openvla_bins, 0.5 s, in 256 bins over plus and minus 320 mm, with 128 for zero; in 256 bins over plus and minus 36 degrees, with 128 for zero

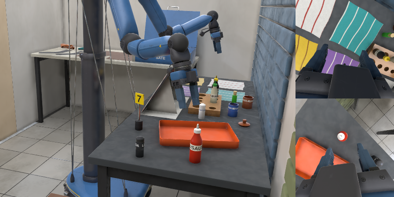R 152 19 1148, 19 98 2, -78 16 -61, 59. L 463 -317 2073, 22 93 28, -2 29 -96, 79. Base. Camera 568, 4 -96 -29

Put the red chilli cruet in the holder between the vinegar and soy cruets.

131 135 129 128 128 128 153 128 128 128 128 128 128 215 128 128 128
